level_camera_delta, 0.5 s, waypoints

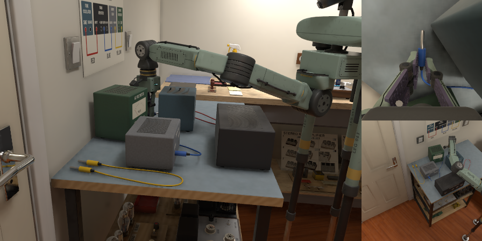R -112 347 1158, 4 100 4, 73 0 -68, 12. Base. Camera 386, 1 31 95, 100 -4 0

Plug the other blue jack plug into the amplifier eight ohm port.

R497387486500467500488 B500500500
